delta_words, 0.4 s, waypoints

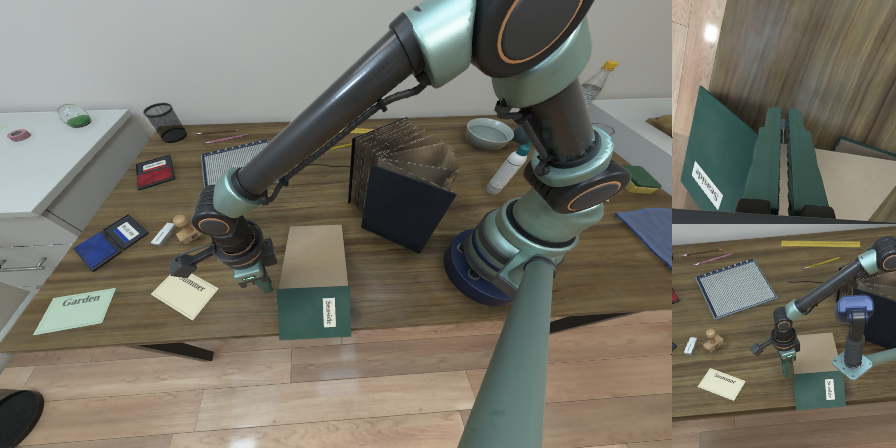R -140 436 167, -1 100 0, -31 0 95, 5. Camera 497, 0 81 59, 100 0 0

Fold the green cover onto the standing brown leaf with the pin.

R left 1 up 22 away 29 cw 3 open 1
